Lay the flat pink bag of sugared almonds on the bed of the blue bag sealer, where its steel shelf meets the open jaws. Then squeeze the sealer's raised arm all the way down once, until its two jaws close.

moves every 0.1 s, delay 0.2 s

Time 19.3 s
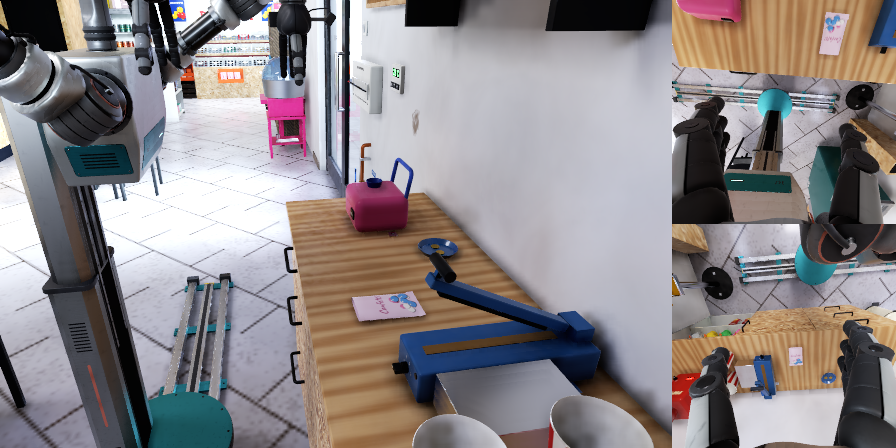C525 R426517444500600500484500599126t500425645i523574647m500574647r477574647e364478391 L478531520500600500516500401126t500576645i523426647m500426647r477426647e441487593

hold
B500499503
B500496512
B500493525
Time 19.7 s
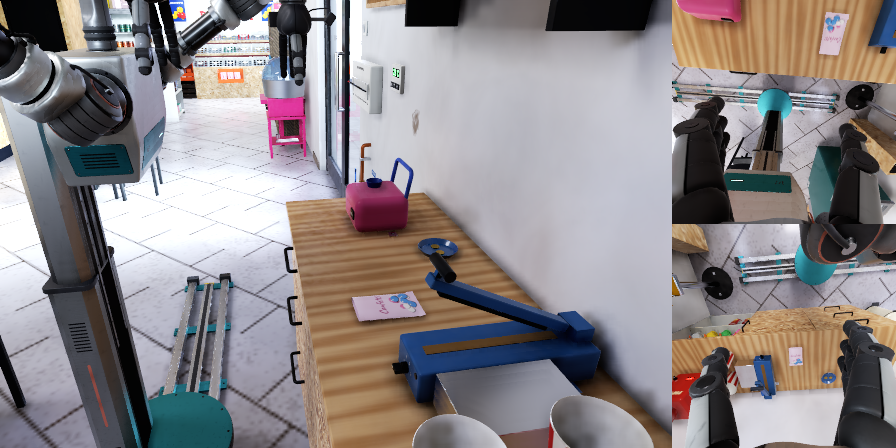C525 R426517444500600500484500599126t500425645i523574647m500574647r477574647e364478391 L478531520500600500516500401126t500576645i523426647m500426647r477426647e441487593

B500490537
B499486548
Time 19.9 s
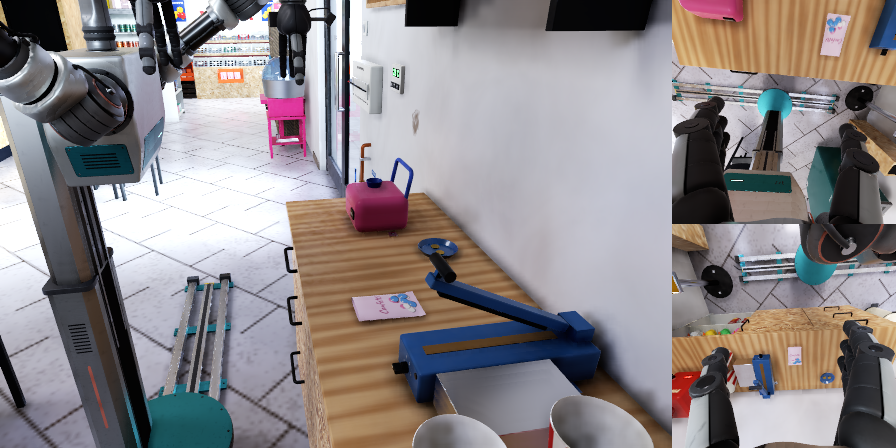C525 R429517445500600500480500598126t500425645i523574647m500574647r477574647e369478390 L478531523500600500520500402126t500576645i523426647m500426647r477426647e438487595

B499483557
B498482564
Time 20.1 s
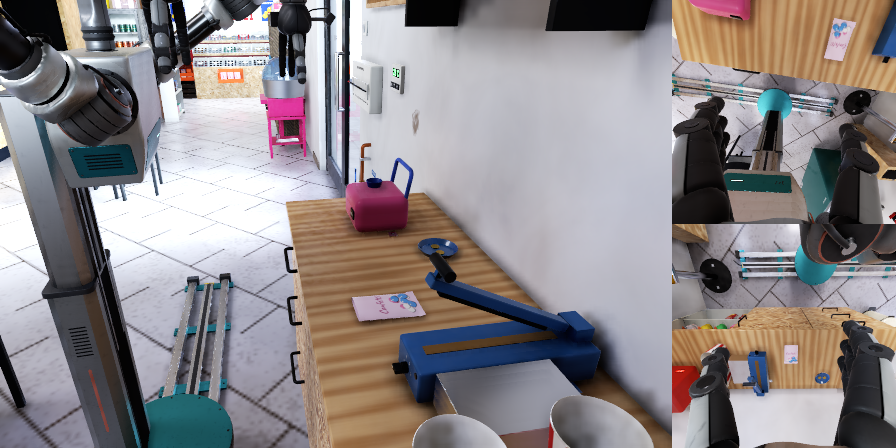C525 R433517447500600500476500597126t500425645i523574647m500574647r477574647e373478389 L478531527500600500525500403126t500576645i523426647m500426647r477426647e436487596

B497481569
B496480573
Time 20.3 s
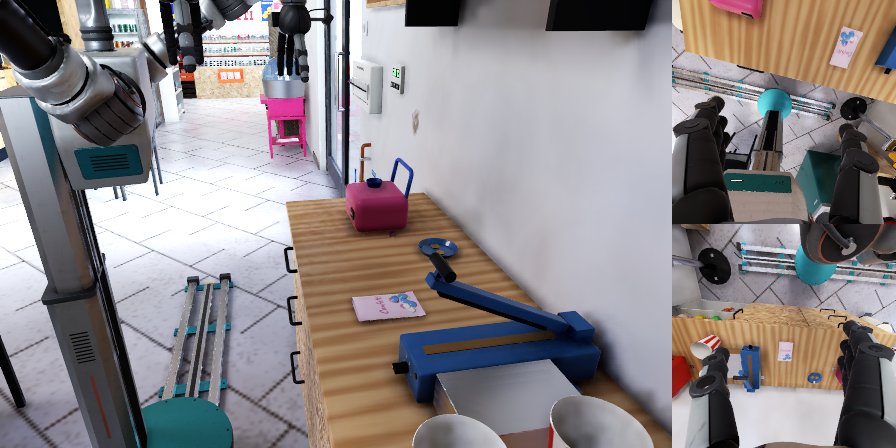C525 R441517451500600500464500593126t500425645i523574647m500574647r477574647e392478387 L477531536500600500536500407126t500576645i523426647m500426647r477426647e425487600

B494480575
B494481574
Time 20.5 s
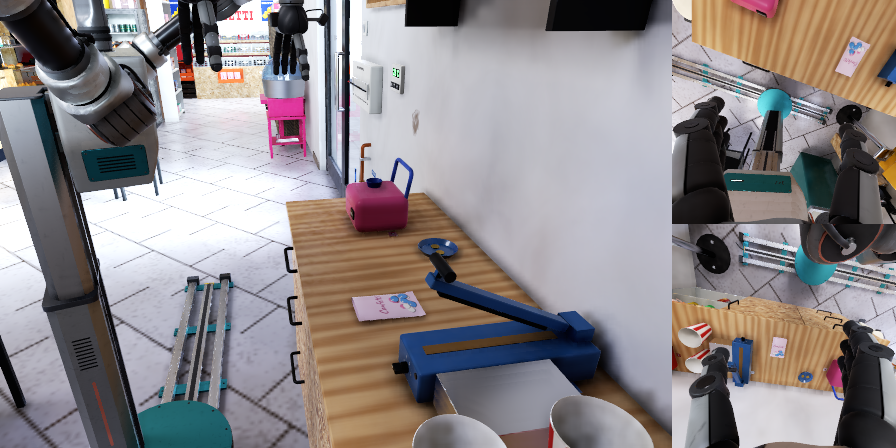C525 R448517456500600500454500589126t500425645i523574647m500574647r477574647e406478387 L474531545500600500546500411126t500576645i523426647m500426647r477426647e415487603

B493483572
B493485567
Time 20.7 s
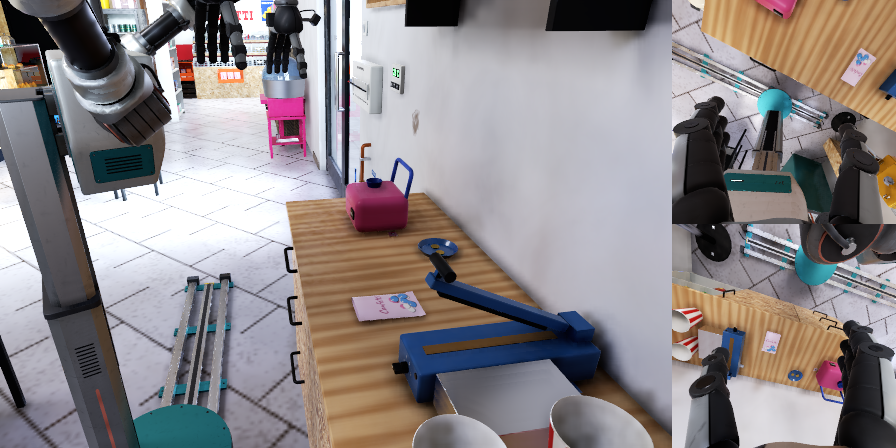C525 R453517461500600500446500584126t500425645i523574647m500574647r477574647e414478387 L471531552500600500554500416126t500576645i523426647m500426647r477426647e410487604

B494487560
B494490552
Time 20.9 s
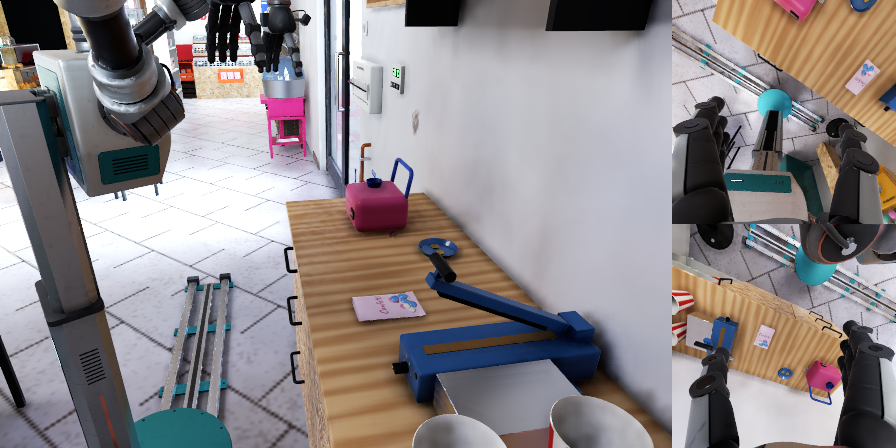C525 R458517468500600500437500578126t500425645i523574647m500574647r477574647e427478390 L465531559500600500563500422126t500576645i523426647m500426647r477426647e399487605

B494492543
B495494531
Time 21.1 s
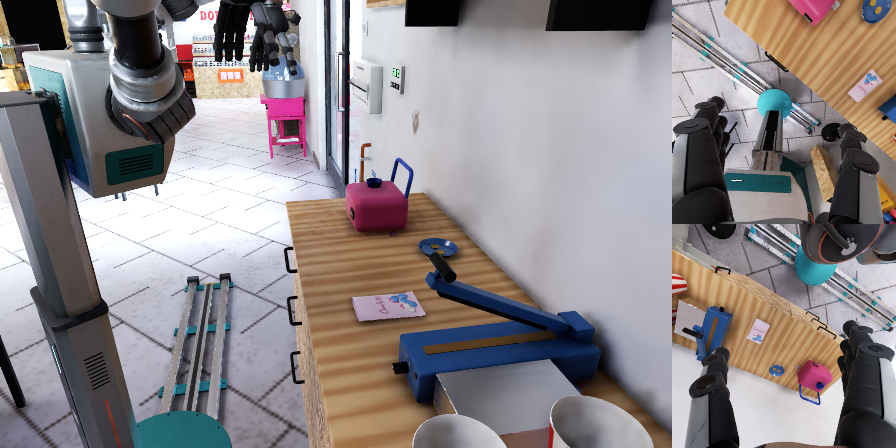C525 R461517475500600500429500570126t500425645i523574647m500574647r477574647e442478396 L459531567500600500571500430126t500576645i523426647m500426647r477426647e385487604

B497497519
B500499508
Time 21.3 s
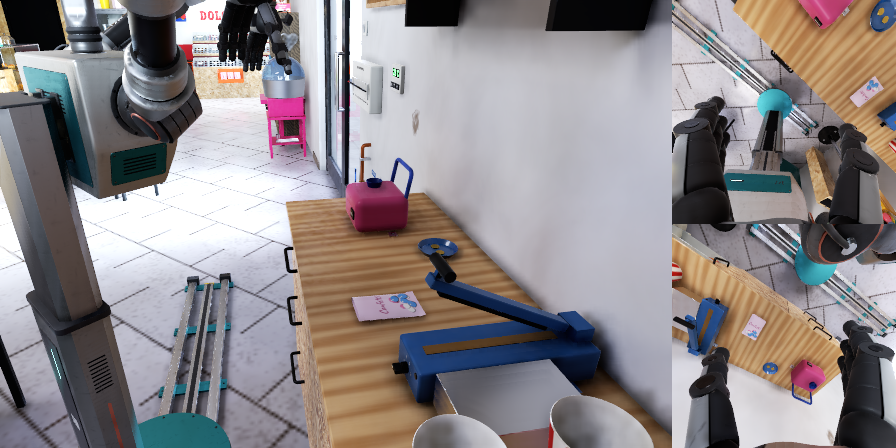C525 R462517479500600500425500567126t500425645i523574647m500574647r477574647e448478398 L455531570500600500575500433126t500576645i523426647m500426647r477426647e380487604

hold
hold
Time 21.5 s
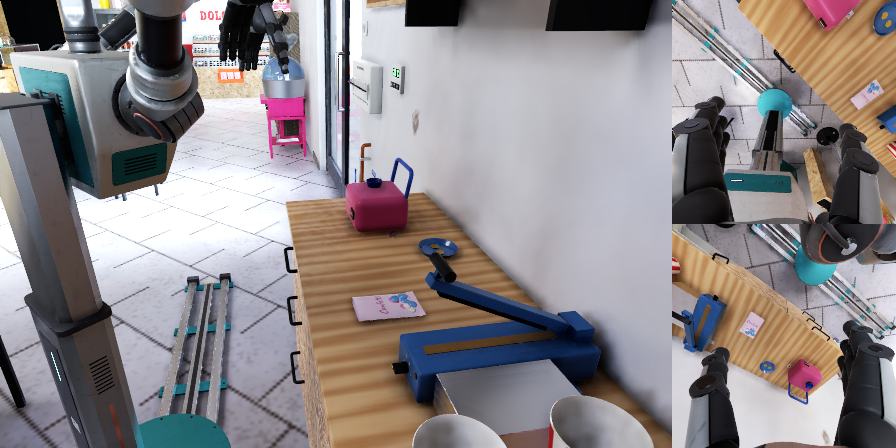C525 R462517479500600500425500566126t500425645i523574647m500574647r477574647e449478399 L454531571500600500576500434126t500576645i523426647m500426647r477426647e378487604

hold
hold
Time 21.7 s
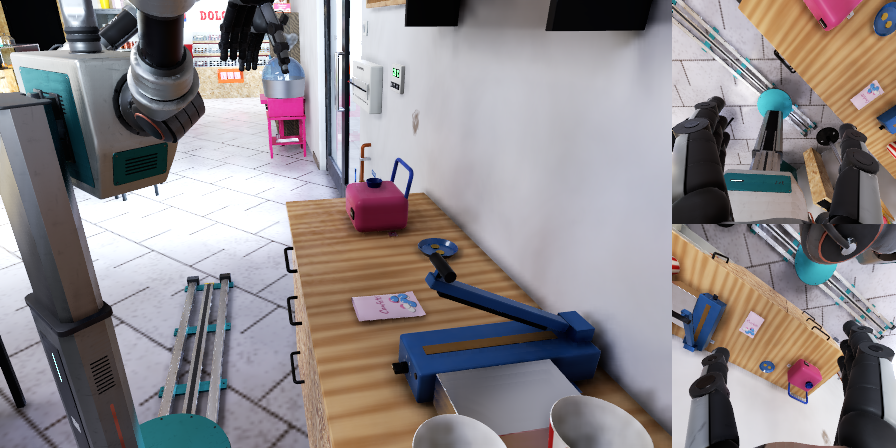C525 R463518480500600500425500566126t500425645i523574647m500574647r477574647e449478399 L454531571500600500575500434126t500576645i523426647m500426647r477426647e378487604

hold
R501502499500498500500t500505500i500495500m500495500r500495500
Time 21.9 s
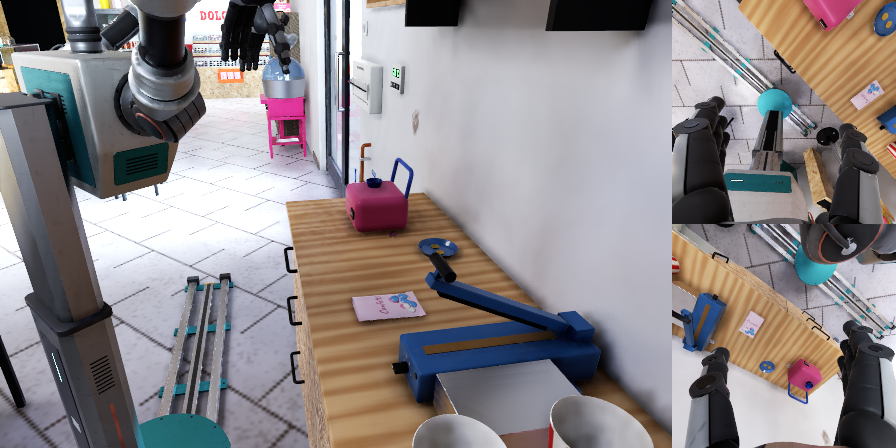C525 R463517480500600500425500566126t500425645i523574647m500574647r477574647e449478399 L454531572500600500575500434126t500576645i523426647m500426647r477426647e378487604

R504505500500496500500
R508510501500493500500
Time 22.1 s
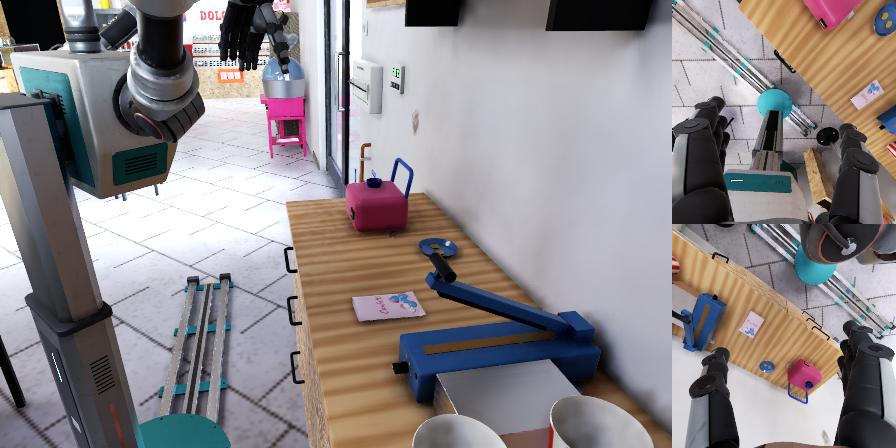C525 R462517479500600500424500565126t500425645i523574647m500574647r477574647e449478399 L454531571500600500575500434126t500576645i523426647m500426647r477426647e378487604

R512515500500489500500t500503500i500496500m500496500r500496500
R515520499500485500500t500503500i500496500m500496500r500496500
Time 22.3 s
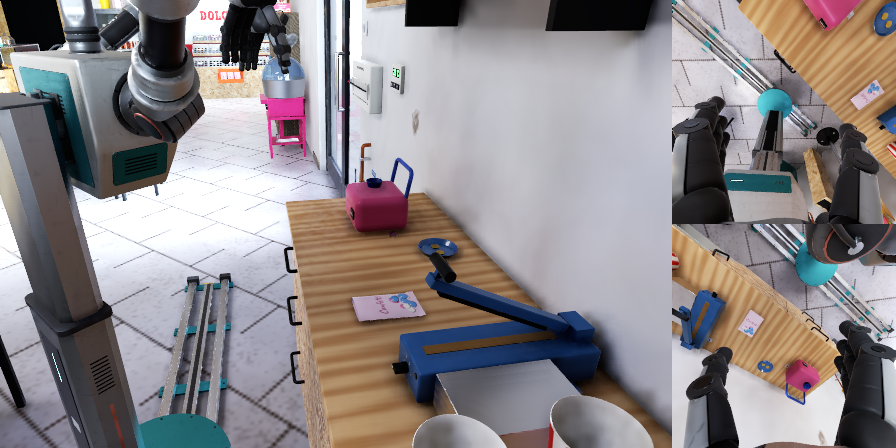C525 R464520480500600500421500561122t500429645i523569647m500569647r477569647e452480399 L454531571500600500575500434126t500576645i523426647m500426647r477426647e378487604

R517523498500483500500i500499500m500499500r500499500
R518525499500481500500t500505501i500498500m500498500r500498500
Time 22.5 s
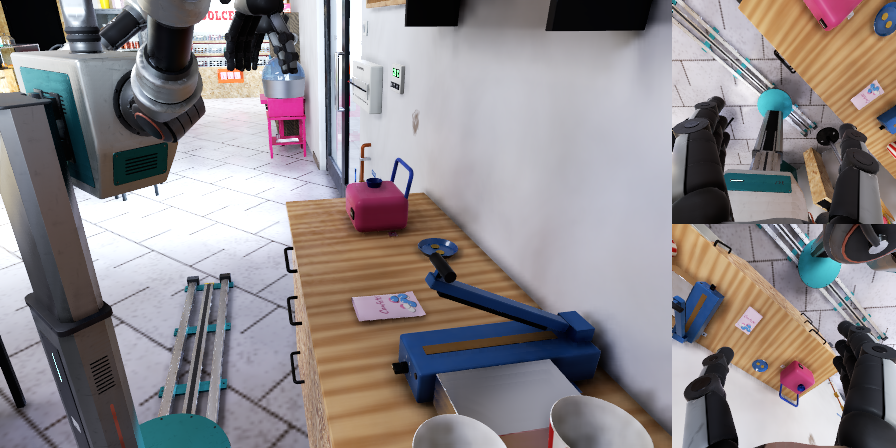C525 R466523479500600500416500554119t500430645i523567647m500567647r477567647e455482399 L454531571500600500575500434126t500576645i523426647m500426647r477426647e378487604

R518526499500481500500t500500499i500500499m500500499r500500499
R518526499500481500500t500503501i500498500m500498500r500498500
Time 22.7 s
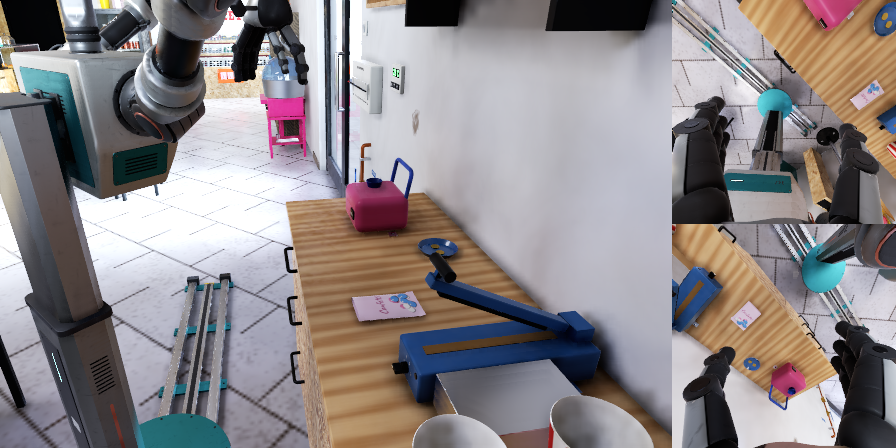C525 R470528479500600500409500542116t500432646i523566647m500566647r477566647e461487398 L454531571500600500575500434126t500576645i523426647m500426647r477426647e378487604

R518526499500481499500t500512502i500494501m500494501r500494501
R518526499500481499500t500500499i500501500m500501500r500501500
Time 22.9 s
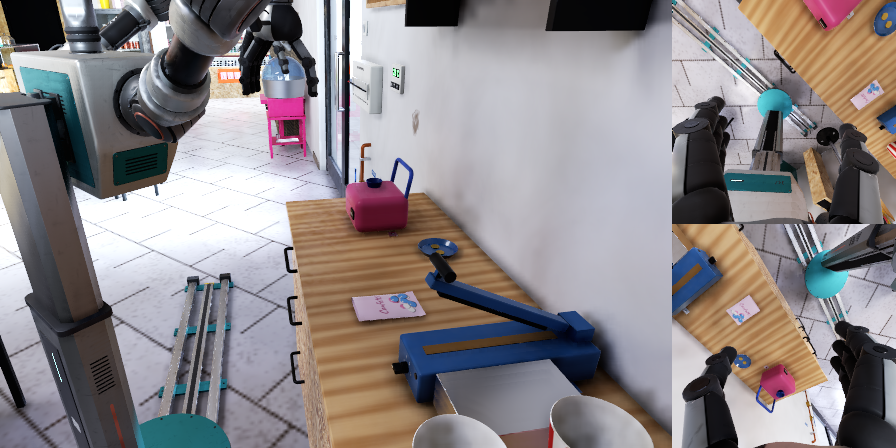C525 R475536479499600500403499524114t500433646i523565647m500565647r477565647e470496397 L454531571500600500575500434126t500576645i523426647m500426647r477426647e378487604

R518526499500481500500t500498499e517525500
R518527499500481500500i500503499m500503499r500503499e509517499
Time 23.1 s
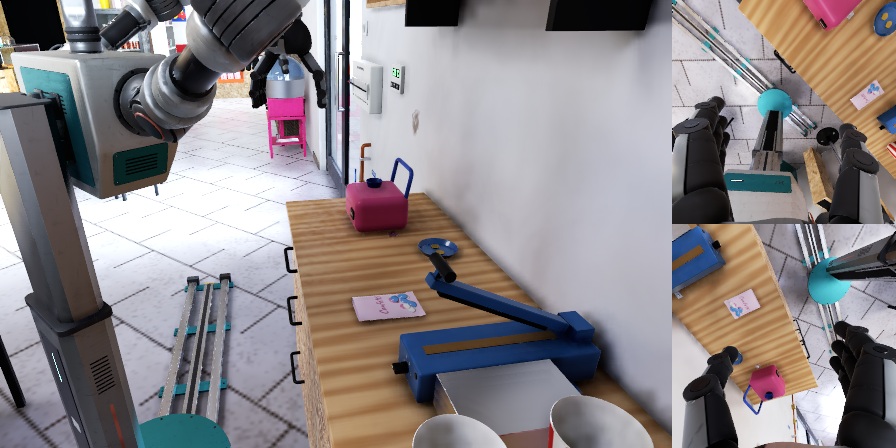C525 R479540478500600500401500513107t500438647i523562647m500562647r477562647e473499397 L454531571500600500575500434126t500576645i523426647m500426647r477426647e378487604

R518527499500481499500
R518527499500481499500
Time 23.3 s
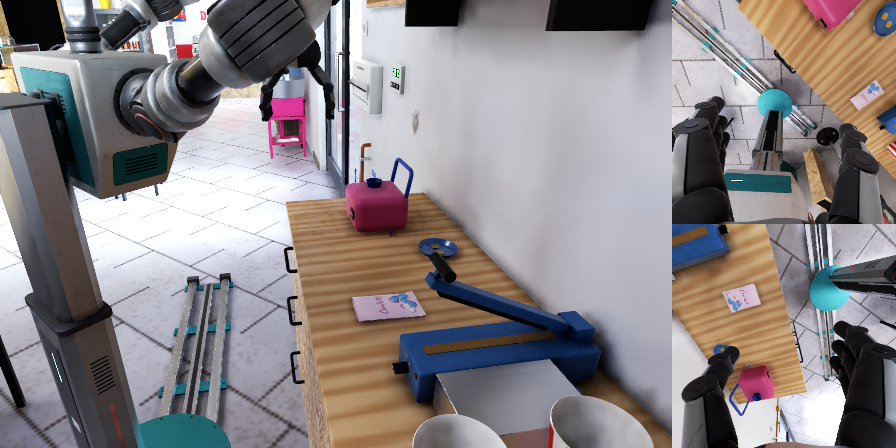C525 R483546478499600500400499498111t500436646i523564647m500564647r477564647e477505397 L454531571500600500575500434126t500576645i523426647m500426647r477426647e378487604

R518527499500481499500
R518527499500481499500
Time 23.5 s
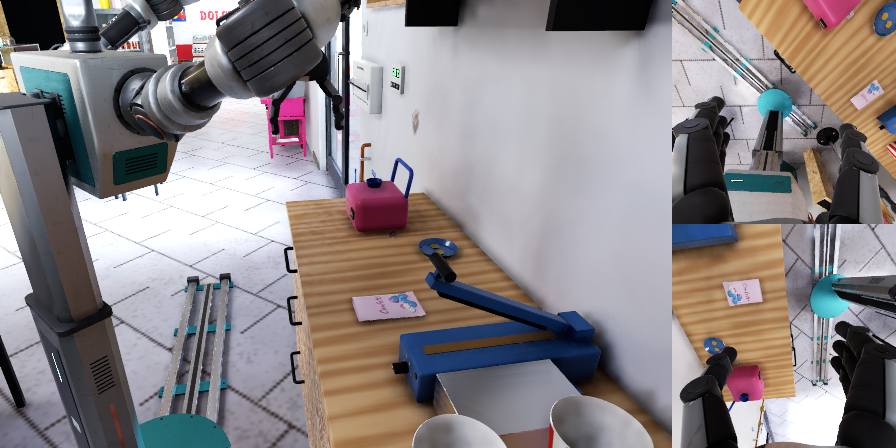C525 R487552478499600500401499483113t500434645i523565647m500565647r477565647e479510397 L454531571500600500575500434126t500576645i523426647m500426647r477426647e378487604

R518527499500481499500
R518528499500482499500
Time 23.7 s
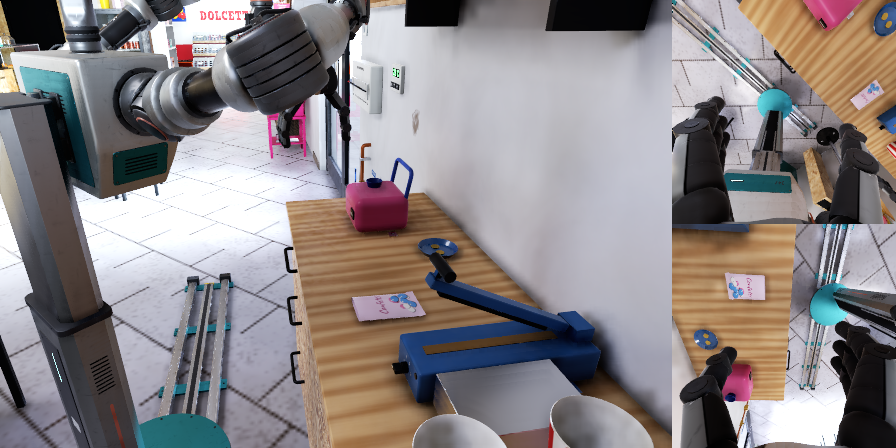C525 R492560478500600501406500465114t500434645i523565646m500565646r477565646e482517396 L454531571500600500575500434126t500576645i523426647m500426647r477426647e378487604

R518528499500482500500
R519530499500481500500
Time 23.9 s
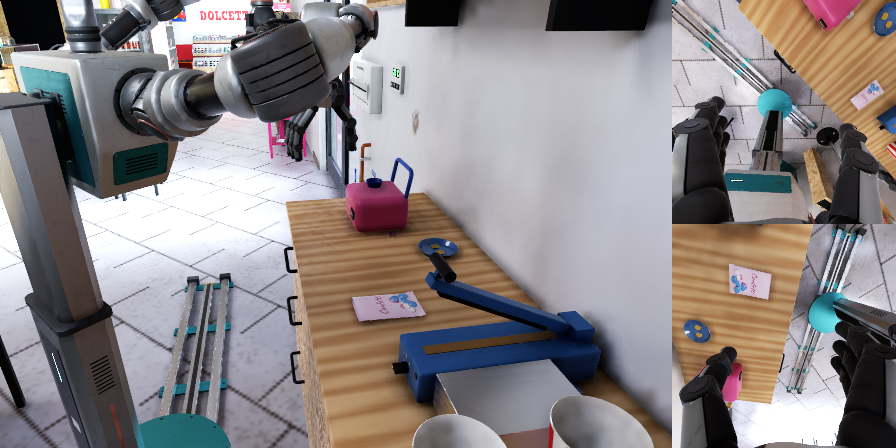C525 R496567477500600500412500452114t500434645i523565646m500565646r477565646e482519396 L454531571500600500575500434126t500576645i523426647m500426647r477426647e378487604

R521533499500481499500
R523535499500481499500
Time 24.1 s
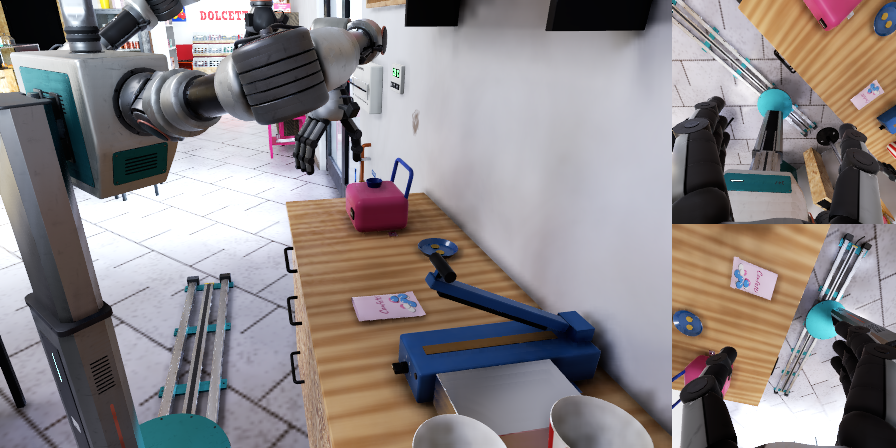C525 R500573477499600500420499440114t500434645i523565646m500565646r477565646e483520396 L454531571500600500576500434126t500576645i523426647m500426647r477426647e378487604

R522535498500481499500
R522535498500481499500
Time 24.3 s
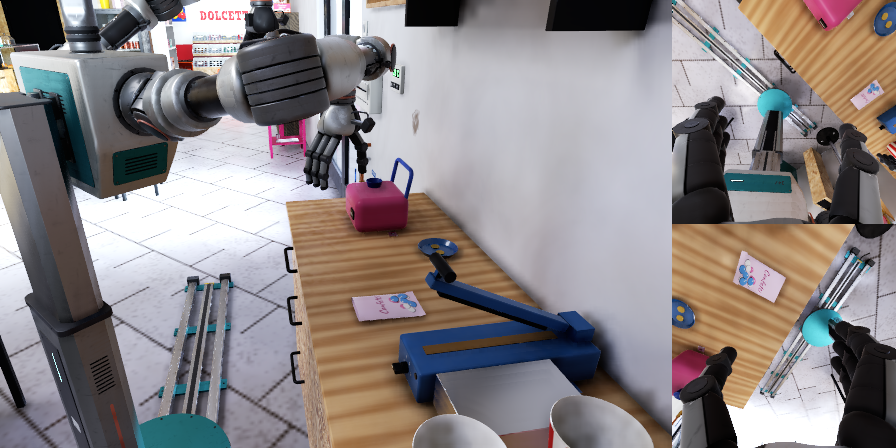C525 R505581477499600500430500428114t500434645i523565646m500565646r477565646e484521397 L454531571500600500575500434126t500576645i523426647m500426647r477426647e378487604

R522536499500481499500
R522537499500481500500
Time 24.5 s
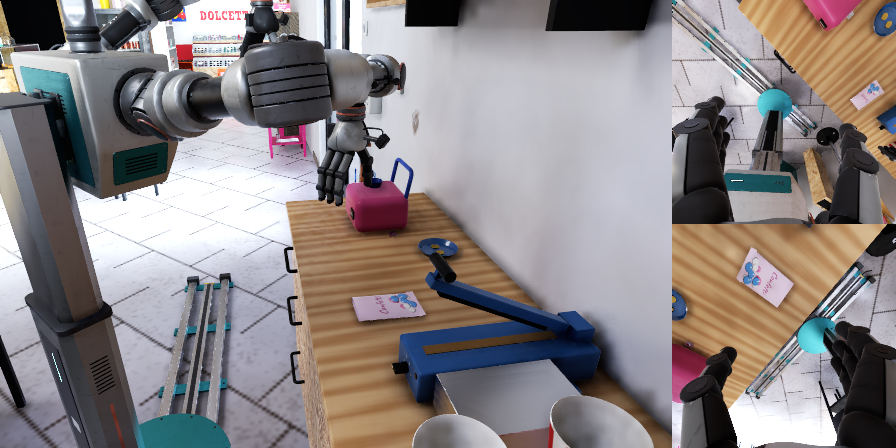C525 R509587476499600500439500421114t500434645i523565646m500565646r477565646e485522397 L454531571500600500575500434126t500576645i523426647m500426647r477426647e378487604

R522537499500481500500
R522537499500481499500
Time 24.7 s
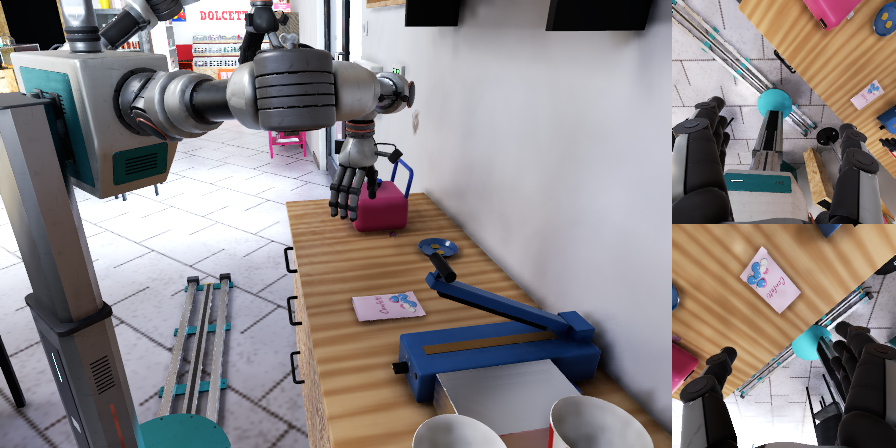C525 R515597476499600500454500411114t500434645i523565646m500565646r477565646e488526399 L454531571500600500575500434126t500576645i523426647m500426647r477426647e378487604

R523537499500481499500
R522538499500481499500
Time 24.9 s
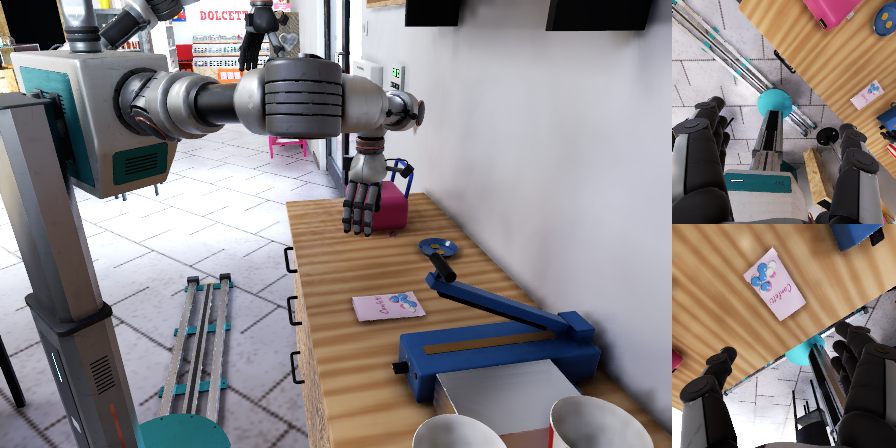C525 R520606476499600500468500405114t500434645i523565646m500565646r477565646e490529401 L454531571500600500575500434126t500576645i523426647m500426647r477426647e378487604

R522538499501481499500
R522537499501481500500
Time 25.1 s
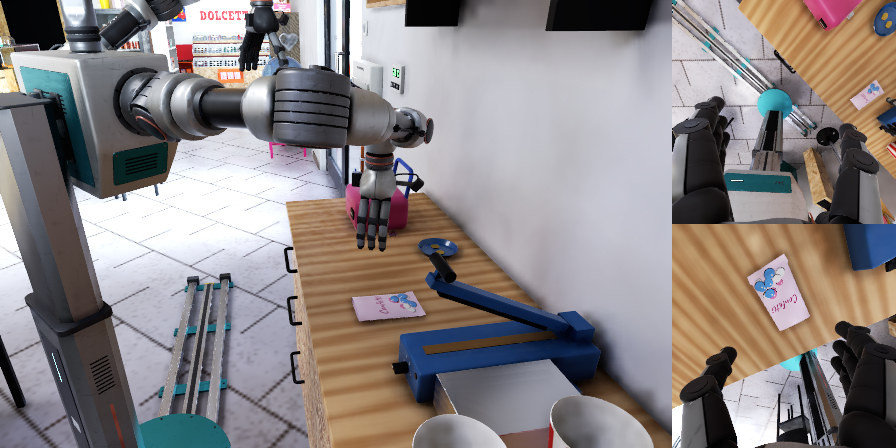C525 R524612476499600500479499402114t500434645i523565646m500565646r477565646e491531402 L454531571500600500575500434126t500576645i523426647m500426647r477426647e378487604

R521535499500483499500
R517529500500486499500
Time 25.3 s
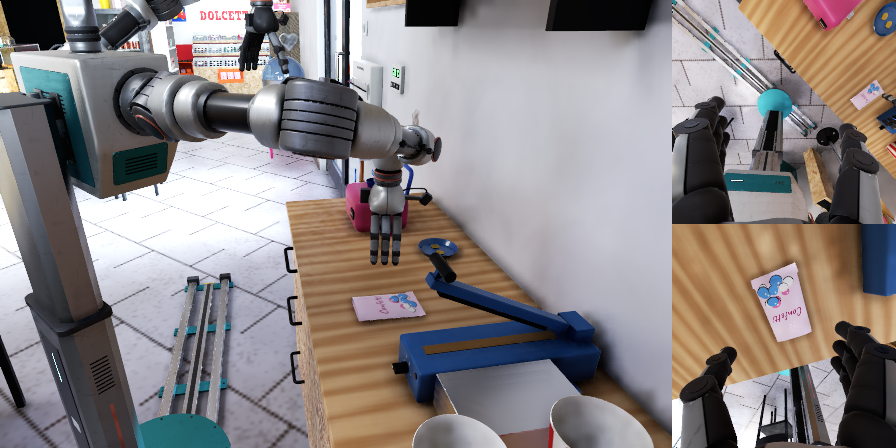C525 R529621475499600500494500400114t500434645i523565646m500565646r477565646e494535404 L454531571500600500575500434126t500576645i523426647m500426647r477426647e378487604

R512522500500489499500
R507514500500493499500
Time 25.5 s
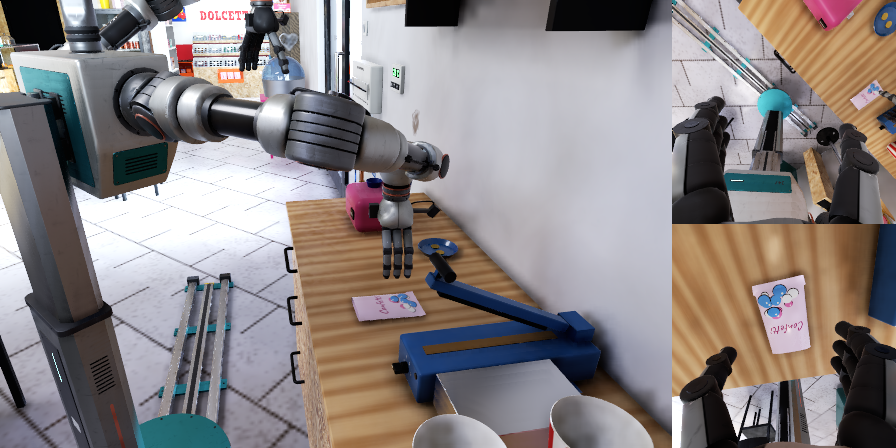C525 R533629475499600500506500400114t500434645i523565646m500565646r477565646e496540407 L454531571500600500575500434126t500576645i523426647m500426647r477426647e378487604

R504507500500497499500
R502502500500499500500
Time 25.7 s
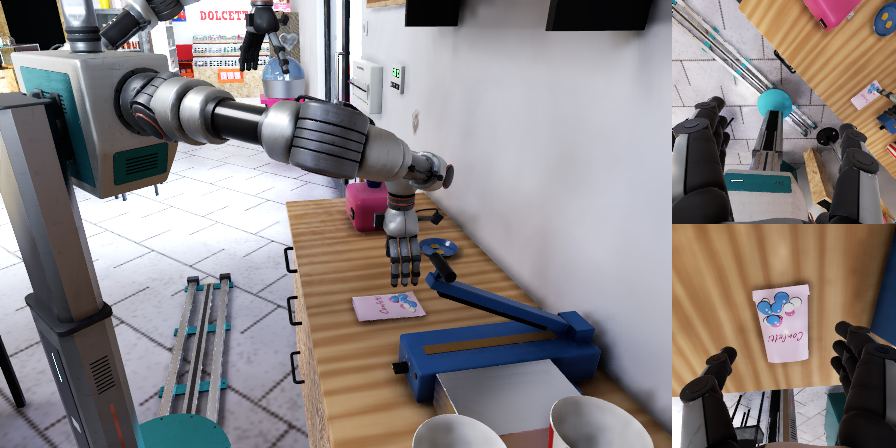C525 R536633475500600500515500401114t500434645i523565646m500565646r477565646e497544409 L454531571500600500575500434126t500576645i523426647m500426647r477426647e378487604

hold
R500500500
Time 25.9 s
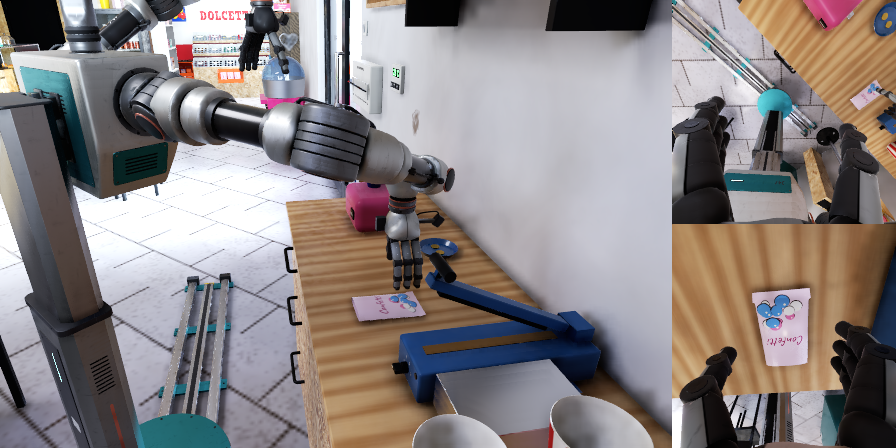C525 R536634475500600500516500401114t500434645i523565646m500565646r477565646e497544409 L454531571500600500575500434126t500576645i523426647m500426647r477426647e378487604

hold
R500501500
R499506500
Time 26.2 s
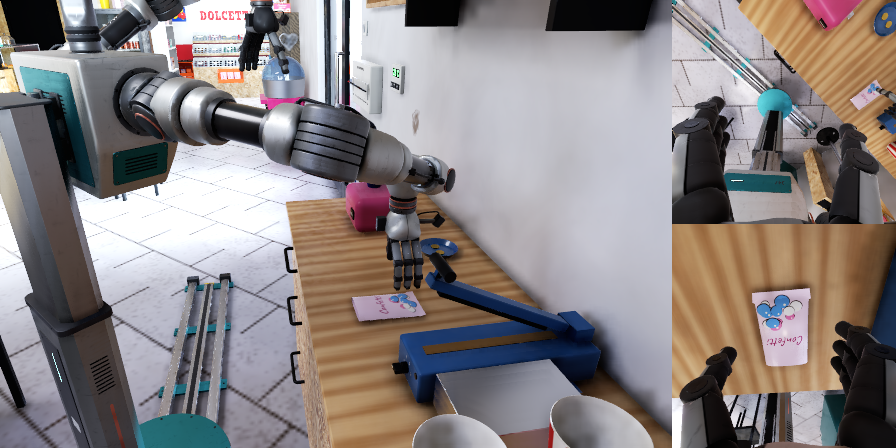C525 R536634475499600500516500401114t500434645i523565646m500565646r477565646e497544409 L454531571500600500575500434126t500576645i523426647m500426647r477426647e378487604

R498514500
R498523500
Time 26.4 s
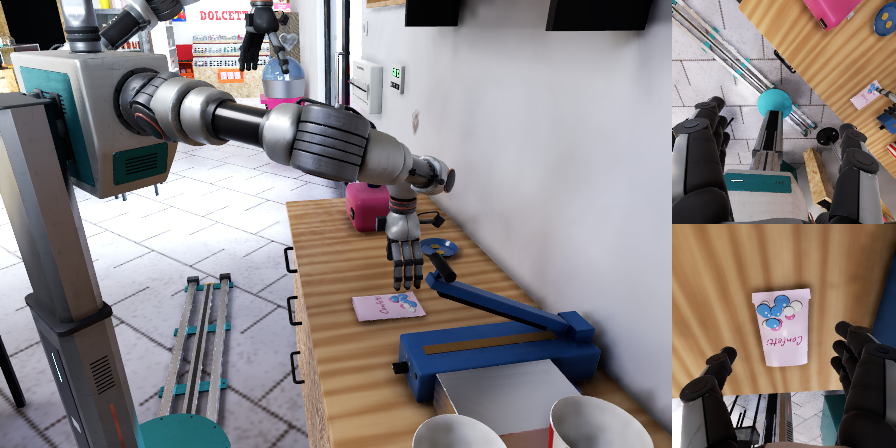C525 R536635475500600500516500401114t500434645i523565646m500565646r477565646e497544409 L454531571500600500575500434126t500576645i523426647m500426647r477426647e378487604

R497530500
R498532500
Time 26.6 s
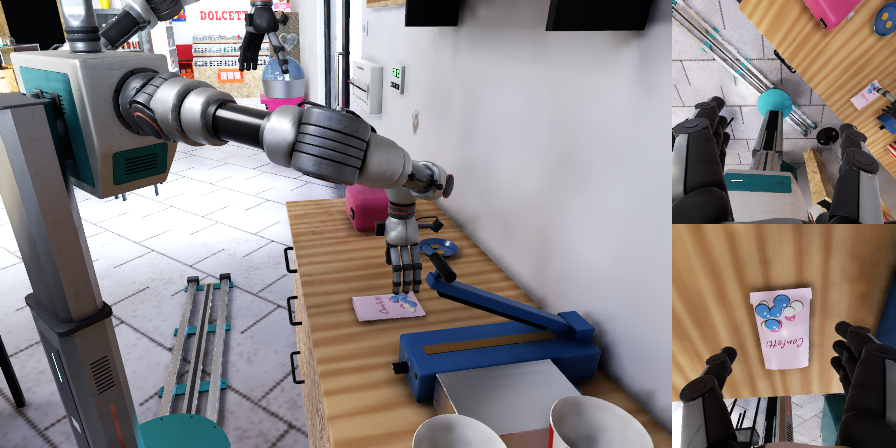C525 R536638475499600500516500401114t500434645i523565646m500565646r477565646e498545410 L454531571500600500575500434126t500576645i523426647m500426647r477426647e378487604

R499530500
R499524500
